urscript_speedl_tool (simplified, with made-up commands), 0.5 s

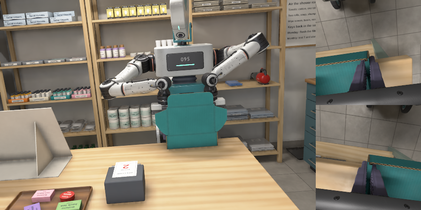R 7 474 1315, -2 100 -2, 100 2 1, 9. L 227 472 1321, 1 100 0, 100 -1 1, 9. Base. Camera 497, -2 23 97, 100 7 0

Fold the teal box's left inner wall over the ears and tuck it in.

right: speedl(in_tool([0.000, 0.000, 0.000, 0.00, 0.00, 0.00]), a=5)
right: rq_move(243)
left: speedl(in_tool([-0.001, -0.006, 0.000, 0.00, 0.01, 0.00]), a=5)
left: rq_move(238)
set_base([0.000, 0.000, 0.000])
